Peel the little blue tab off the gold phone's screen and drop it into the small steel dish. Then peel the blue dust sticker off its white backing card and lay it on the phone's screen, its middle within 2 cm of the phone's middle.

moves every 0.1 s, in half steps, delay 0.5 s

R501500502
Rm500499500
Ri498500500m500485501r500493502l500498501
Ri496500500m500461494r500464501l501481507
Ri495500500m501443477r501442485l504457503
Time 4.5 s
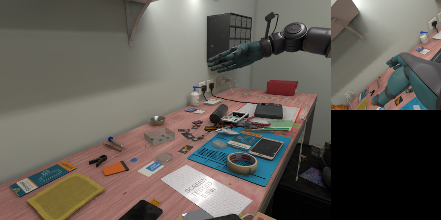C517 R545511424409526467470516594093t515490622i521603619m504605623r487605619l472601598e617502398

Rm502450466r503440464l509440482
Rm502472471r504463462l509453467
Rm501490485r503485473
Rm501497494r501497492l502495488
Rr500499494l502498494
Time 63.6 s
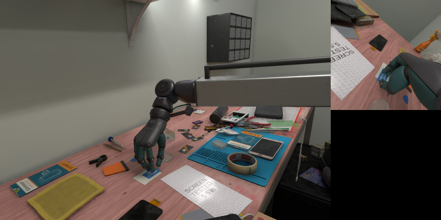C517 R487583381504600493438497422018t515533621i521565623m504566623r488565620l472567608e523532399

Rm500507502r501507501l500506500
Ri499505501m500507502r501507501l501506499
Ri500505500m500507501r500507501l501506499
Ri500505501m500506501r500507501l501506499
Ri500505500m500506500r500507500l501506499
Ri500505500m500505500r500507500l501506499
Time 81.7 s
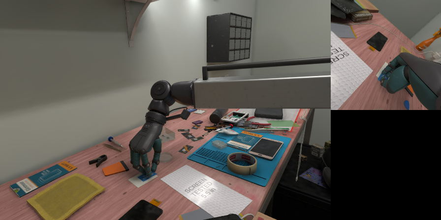C517 R484584377506600499435503424007t516539620i521561622m504562622r488560620l472562608e520531393

Rt500504500i500502500m500495500
Rt500499500i500501500m500499500r500503500l500503500
R501494502t500491500i500503501m500508500r500508500l500510501
R501488502t500488500i500506501m500509499r500511500l500513501
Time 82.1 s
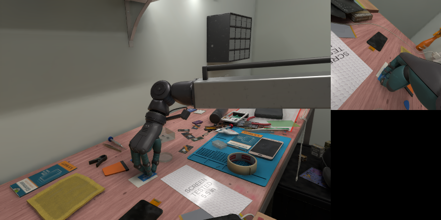C517 R484584377506600499435503424005t515539622i521559622m504559623r488554620l472554607e520531393

R500490500497510503500t500487500i500509501m500512500r500512500l500513500
R499496496493524506500t500488500i500510500m500512500r500513500l501511500
R501500496495524505500i500508500l501508499
R502502499t500495500i500504500r500506500
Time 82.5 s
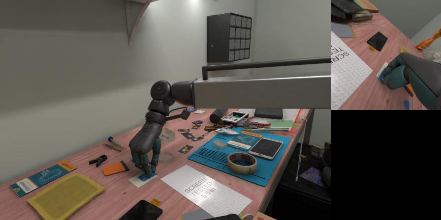C517 R484584377506600499435503424000t515542622i521559622m504555623r488553620l472555607e520531393

R501502502m500501500
R501502502
R500502500
hold
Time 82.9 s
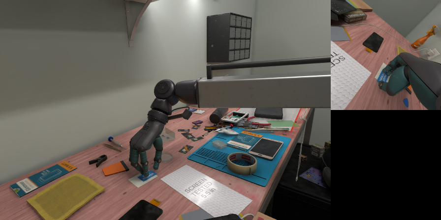C517 R484583376503600495427499431028t515526622i521570624m504570623r488569620l472571608e523531392

hold
R501508502498500501500
R501516502
hold
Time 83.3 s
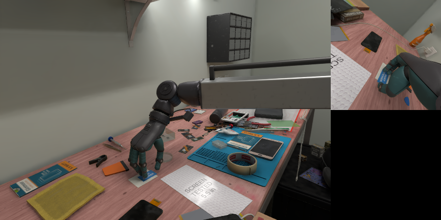C517 R484583376502600495426498433034t515523622i521572623m504572623r488573620l473574608e524532392

hold
R500508500t500502500i500495499m500499500r500497500
R498508499t500505500m500496500r500495500l500496500
R495508497i500496500
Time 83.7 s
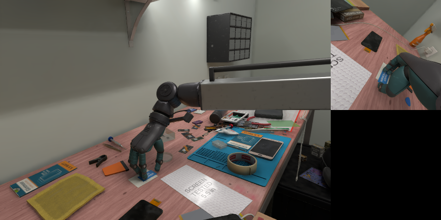C517 R484584376502600495426498433034t515523622i521572623m504572623r488573620l473574608e524533392

Rm500496500l500496500
R498508499t500507499i500498500m501500500
Rt501515496i500493498m500497499
Rt501520494i500490498m500496499
Rt501512497i500495499m500498500r500495500l500495500
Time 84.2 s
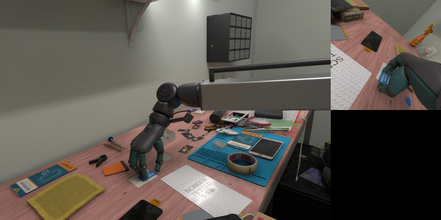C517 R484584376502600495426498433032t515523622i521568623m504571622r488570620l473573608e524533392

Rt500504499i500501500m500500501
Rt499499500i500504501m500502501
Rt499496501i500504501
Rt499496501m500504502
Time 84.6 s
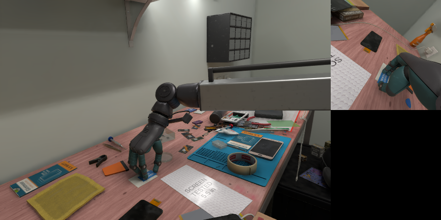C517 R483585376502600495426498433023t516528621i521564623m504568622r488568620l473569608e523533391

R501498502t499493501i500504500m500506502r500503500l500503500
R501490502t499487502i500510501m500511502r500510500l499510500
R494488500499508498500t499484502i500514501m500514502r500515500l500515499
R484490496497518497500t500487501i500512500m500510500r500513500l500513498
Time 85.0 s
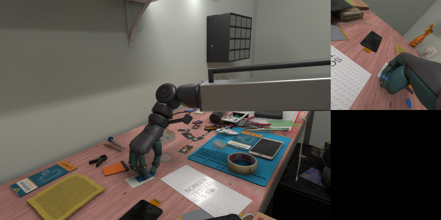C517 R483585375502600495426498433011t516536620i521561622m504564621r488563620l473565608e524533391

R484496496498516499500
Rm500502500
R501502502
R501502502500500500500
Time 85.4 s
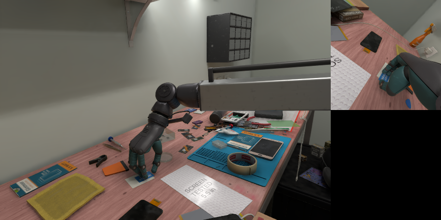C517 R483584375502600495426498433025t515529621i521567623m504569622r488567620l472568608e523533391

R501502502
hold
hold
R501508502
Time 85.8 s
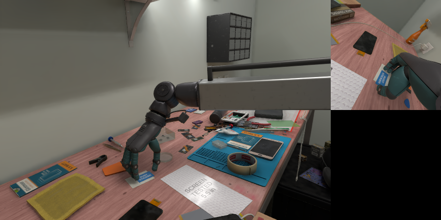C517 R480583374503600493420498440048t515516622i521579623m504579623r488580620l472581607e523532389

R501514502
R501510502
hold
hold
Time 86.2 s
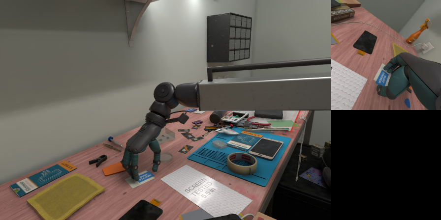C517 R480584375503600493420498440048t515516622i521579623m504580623r488580620l472581606e523532389

Rt500504500i500496500m500497500r500496500l500497501
Rt500503500i500498500m500499500l500496501
Rt500508499i500496500m500498500
Rt501514498i500495500m500496500
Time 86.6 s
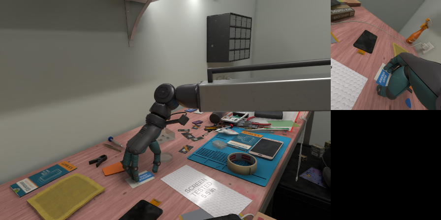C517 R480585375502600493420498440048t515516622i521579623m504580623r488580620l472581606e522533389

Rt501516497i500494499m500495499
Rt501512497i500494499m500494499
R502508501t499495501i500503500m500496500
Rt499491502m500497501
Rt499490502m500498501
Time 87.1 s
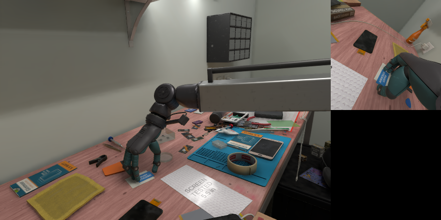C517 R480585375502600493420498440046t515517622i521576623m504580623r488576620l472578607e522533389

Rt499490502m500498501
Rt499491501
Rt499499501i500498500m500497500r500496500l500497500
Rt500502500i500497500m500496500
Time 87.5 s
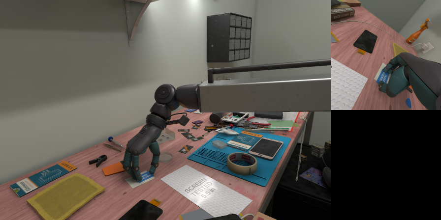C517 R480585374502600493420497440033t516526621i521572622m504576622r488576620l472577607e523534389

hold
Rt500503500i500500501m500499500r500497500l500497500
Rt501509499i500498500m500498500r500497500l500497500
Rt501514497i500495499m500497499
Rm500496499
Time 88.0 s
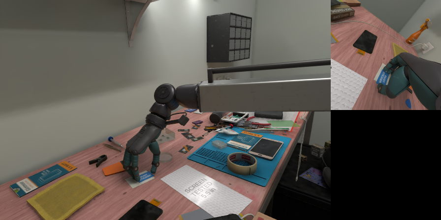C517 R480585374502600493420498440039t515521622i521575623m504575623r488575620l472576607e523533389

Rt499497501i500501501m500498501r500502500l501500500
Rt499497501i500504501m500501501l500501500
Rt499496501i500503500r500499500l500499500
Rt500497500
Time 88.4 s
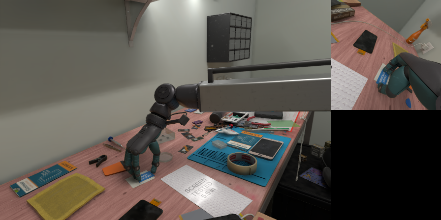C517 R480585374502600493420498440034t515524622i521572623m504574623r488570620l472572607e523533389

Ri500501500
Rt500499500
R501508502t500504500i500498500m500501500
R498506501t501510498i500494499m500499500
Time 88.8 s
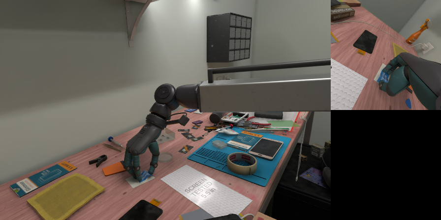C517 R480585374502600493420497440029t515527621i521571623m504573622r488571620l473572607e523533389

R495506497t501514497i500492499m500497500
R495506497
R496506499
hold
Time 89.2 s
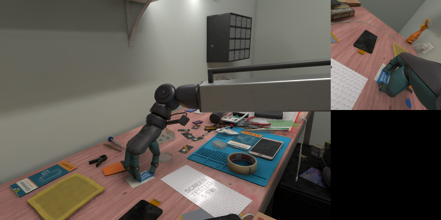C517 R480585374502600493420497440032t515526621i521572623m504573622r488569620l472571607e523533389

Rt500501499
hold
hold
R500506500t501507497i500496499m500498500
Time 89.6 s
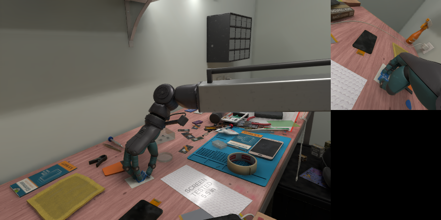C517 R479585374502600493420498440017t516536619i521565622m504572622r488569620l472571607e522533389

Rt501511495i500494498m500497499
hold
hold
Rt501506499i499494499m500494500r500497500l500497500
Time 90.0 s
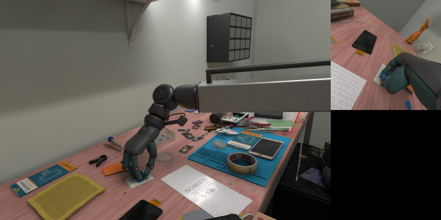C517 R479585374502600493420498440014t516539618i521564622m504570622r488569620l472571607e522533389

Rr500496500l500496500
Rt501506498i500493498m500493499r500495500l500495500
Rt501509496i500492498m500494499r500495500l500495500
R501506502501500498500m500494499
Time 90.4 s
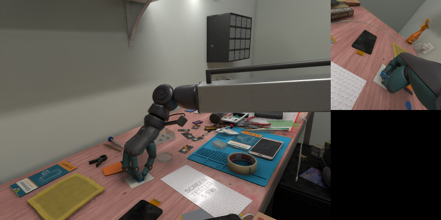C517 R479585373502600493420498440003t517546615i521560621m504569621r488569620l472571607e521534389

R500502500510500493500
R499500496522500488500t501510496i500491498m500493499r500499500l501499500
R498500494528500488500t501510495
R499498496528498490500t501511494i500491497r500498500l500498500
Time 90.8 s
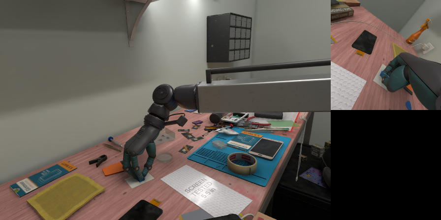C517 R479585374502600493420497440001t517547616i520559621m504567621r488565620l472567607e521533389

R499494498519498495500t501513494i499490497m500493499r500498500l500498500
R502490499508500500500
R504480501498500507500i499489497r500498500l500498500
R503474503493500510500t501514493i500488496m501493497
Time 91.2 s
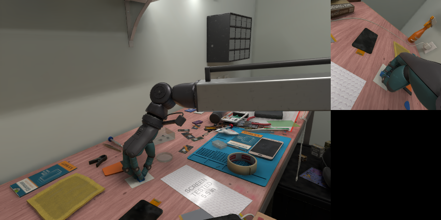C517 R479584373506600501420505440000t517547617i521558621m504566622r488561620l472563607e519531385

R503482503494500508500t501515492i500487496m501492497r500497500l500497500
R501494502
hold
hold
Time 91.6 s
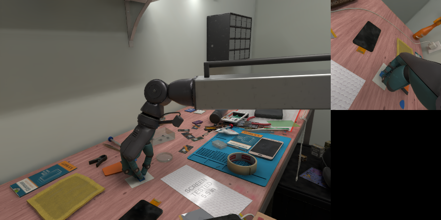C517 R479583373510598515421517442000t517547617i520558622m503564623r488559620l472561607e518527378

R509484504500500508500
R520468505502502516500
R531450508505506526500t501517491
R542438509505506532500
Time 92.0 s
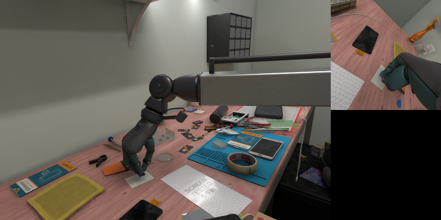C517 R479580373504599512420511441000t517547618i521557622m504563623r488557620l472558607e521526380

R563440516505504532500
R579446524505502532500
R592460531503500526500
R596472533503500518500
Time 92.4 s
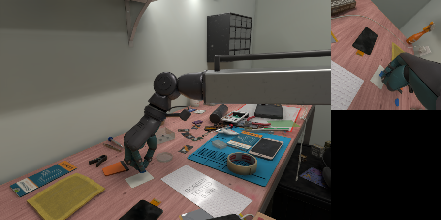C517 R480578373500599512420508441000t517547618i521557622m504563623r488556620l472558607e526523379

R599482537501498512500
R599490537500496508500
R599494537499496504500
R599498537498496501500
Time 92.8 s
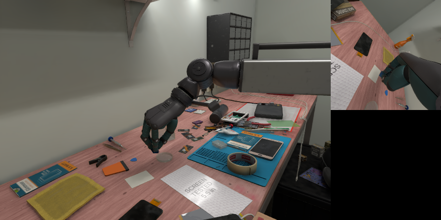C517 R493563377475595517418489444000t517547618i521557622m504563623r488556620l472558607e550518379

R601502536497494497500
R601504536495492491500
R599506535494492487500
R598510533491492484500
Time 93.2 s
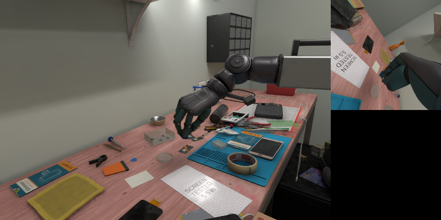C517 R514558384464592518420480443000t517547618i521557622m504563623r488556620l472558607e575517383

R598516531490490478500
R596520531491488474500
R593526530490488472500
R593534528490490470500
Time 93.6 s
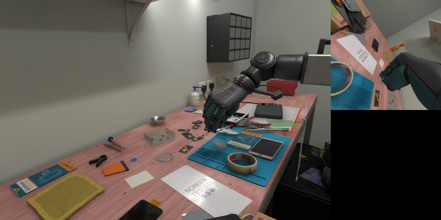C517 R536558391464592515423479440000t517547618i521557622m504563623r488556620l472558607e595517390

R579552524492492471500
R566566519497494474500
R544560515500498479500t500518490i500489496
R523542508500500485500
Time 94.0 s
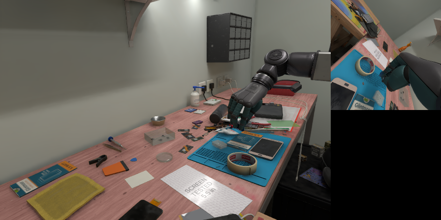C517 R558561397476597507425486436000t517547618i521557622m504563623r488556620l472558607e608517399

R509522504
R501508504501498498500
R499502502
hold
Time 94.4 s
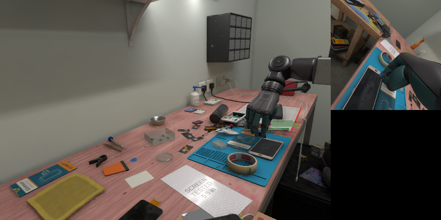C517 R577572402495600500427497432000t517547618i521557622m504563623r488556620l472558607e614522405

hold
hold
hold
hold
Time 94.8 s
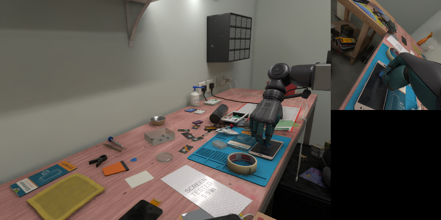C517 R580578403501600501427501431000t517548617i521559622m504564623r488556620l472558607e614526406

hold
R502512501504498507500
R504522501508494512500
R504522501505494509500
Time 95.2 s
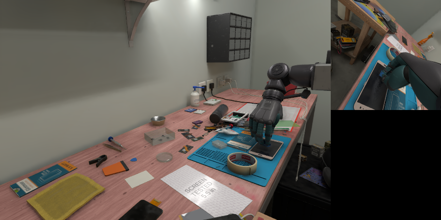C517 R580578403501600501428502431000t517548617i521559622m504563623r488556620l472558607e614526406

R502516501
R501510502
hold
hold
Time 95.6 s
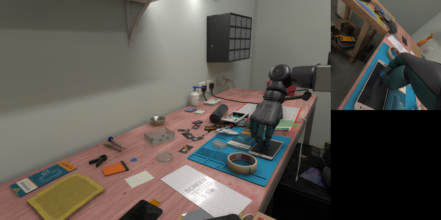C517 R581580403498600503428501430000t517549617i521559622m504563623r488556620l472558607e615527405

R501508504t501511494i499490497m500493498
R504508505t500504498i500497499m500498499
Rt500499500i501500500m500501500
R504508505i501500500r500501500l500501500
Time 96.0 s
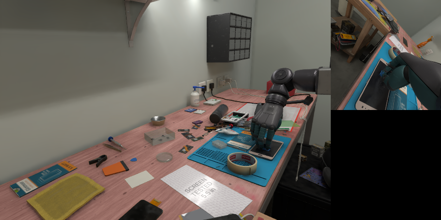C517 R581582403495600504430499429000t517549617i521559622m504564623r488556620l472558607e617529405

R504508505t500499500i500500499r500502500l500502500
R504508505t499499501i499500500m500500499r500502500l500502500
Rt499497501i500502500m500502500r500504500l500504500
Rt499496501i500502500
